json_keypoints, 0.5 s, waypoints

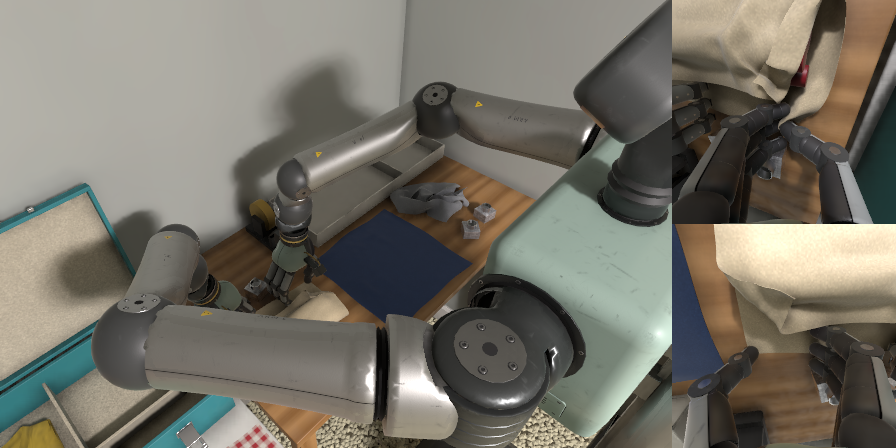R 573 85 21, -1 9 -100, -3 100 9, 59, tips 0 -39 145, 23 37 147, 0 37 147, -23 37 147. L 582 239 25, -1 -28 -96, 1 96 -28, 0, tips 0 4 143, 23 -3 145, 0 -11 147, -23 -2 145. Base. Camera -6 495 886, 53 -50 -69, -70 -71 -3
{"right": {"points": [574.0, 73.6, 140.8, 574.4, 45.5, 17.7, 572.3, 123.9, 24.9], "thumb": [0.0, -39.2, 144.9], "index": [23.0, 37.2, 147.1], "middle": [0.0, 37.3, 146.7], "ring": [-23.0, 37.3, 146.8]}, "left": {"points": [583.6, 273.0, 139.8, 582.4, 248.9, 21.9, 582.3, 229.7, 27.5], "thumb": [0.0, 4.5, 142.9], "index": [23.0, -2.5, 144.7], "middle": [0.0, -11.3, 147.1], "ring": [-23.0, -1.7, 144.6]}, "base": [0.0, 0.0, 0.000]}

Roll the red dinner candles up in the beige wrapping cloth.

{"right": {"points": [573.5, 84.0, 138.5, 573.6, 58.6, 15.3, 571.6, 133.4, 22.8], "thumb": [0.0, -37.6, 145.2], "index": [23.0, 35.1, 146.9], "middle": [0.0, 35.3, 146.5], "ring": [-23.0, 35.2, 146.7]}, "left": {"points": [583.7, 273.3, 139.6, 582.5, 249.2, 21.7, 582.4, 230.0, 27.3], "thumb": [0.0, -0.8, 140.6], "index": [23.0, -2.1, 144.7], "middle": [0.0, -2.3, 144.1], "ring": [-23.0, -1.5, 144.6]}, "base": [0.1, 0.0, 0.000]}
